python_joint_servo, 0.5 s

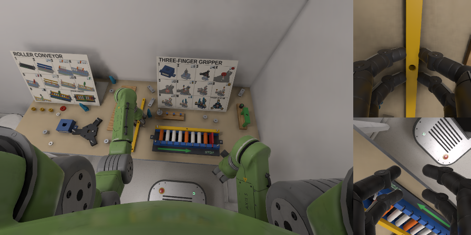R joints -7 -63 48 129 117 152 -10, 217 -180 161, 0 0 -100, -70 72 0, 26, tips 18 -21 146, 18 21 147, -18 21 146, -18 -21 146. L joints 9 -13 46 60 37 -114 -62, 470 258 15, 0 0 -100, 1 100 0, 11, tips 18 13 146, 18 -13 146, -18 -14 146, -18 13 146. Torso joints 763. Base. Camera 96 5 811, 47 4 -88, 8 -100 0
right.servo_j([-0.125, -1.092, 0.839, 2.248, 2.035, 2.652, -0.182])
right.gripper.move(0.026)
right.move_thumb(0.018, -0.021, 0.146)
right.move_index(0.018, 0.021, 0.147)
right.move_middle(-0.018, 0.021, 0.146)
right.move_ring(-0.018, -0.021, 0.146)
left.servo_j([0.153, -0.219, 0.805, 1.041, 0.654, -1.986, -1.079])
left.gripper.move(0.011)
left.move_thumb(0.018, 0.013, 0.146)
left.move_index(0.018, -0.013, 0.146)
left.move_middle(-0.018, -0.014, 0.146)
left.move_ring(-0.018, 0.013, 0.146)
torso.move(0.763)
base.move(0.000, 0.000, 0.000)

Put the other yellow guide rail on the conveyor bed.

right.move_middle(-0.018, 0.020, 0.146)
right.move_ring(-0.018, -0.020, 0.146)
left.servo_j([0.131, -0.318, 1.005, 1.098, 0.791, -2.224, -0.969])
left.gripper.move(0.000)
left.move_thumb(0.018, -0.004, 0.138)
left.move_index(0.018, 0.011, 0.134)
left.move_middle(-0.018, 0.011, 0.134)
left.move_ring(-0.018, -0.011, 0.133)
